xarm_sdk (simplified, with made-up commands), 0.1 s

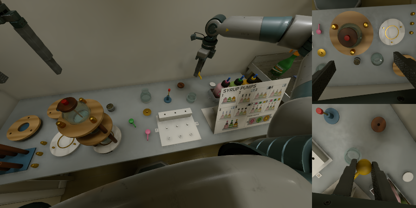R 599 -419 1022, 0 0 -100, 60 -80 0, 32. L 454 258 1281, 0 0 -100, 0 100 0, 128. Base. Head -15 55. Camera 125 -19 1484, 55 -15 -82, -26 -97 0
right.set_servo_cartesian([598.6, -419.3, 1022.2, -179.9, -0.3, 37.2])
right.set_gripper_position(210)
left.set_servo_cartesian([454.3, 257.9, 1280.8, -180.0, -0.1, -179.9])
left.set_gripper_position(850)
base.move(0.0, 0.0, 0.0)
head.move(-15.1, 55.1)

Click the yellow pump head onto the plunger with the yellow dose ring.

right.set_servo_cartesian([582.6, -487.8, 1028.1, -180.0, 0.0, 35.8])
right.set_gripper_position(153)
left.set_servo_cartesian([454.4, 258.0, 1280.6, -180.0, -0.1, -179.9])
